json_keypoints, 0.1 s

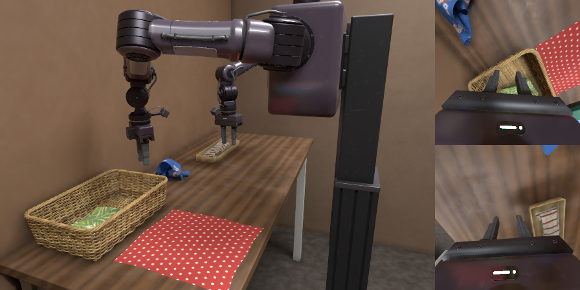R 390 -276 118, 0 0 -100, 98 -20 0, 37. L 532 129 155, 1 0 -100, -81 58 -1, 35. Base. Camera -85 927 489, 39 -88 -29, -92 -39 -3
{"right": {"points": [390.5, -276.2, 237.8, 361.9, -270.4, 117.9, 418.1, -282.1, 117.7]}, "left": {"points": [530.9, 129.3, 275.0, 509.2, 145.4, 154.8, 554.2, 113.1, 155.1]}, "base": [0.0, 0.0, 0.000]}

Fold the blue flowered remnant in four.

{"right": {"points": [390.7, -274.6, 238.3, 362.4, -267.1, 118.4, 417.7, -282.2, 118.1]}, "left": {"points": [526.3, 111.0, 272.4, 504.5, 123.2, 151.8, 554.0, 98.3, 153.1]}, "base": [-0.2, -0.1, 0.000]}
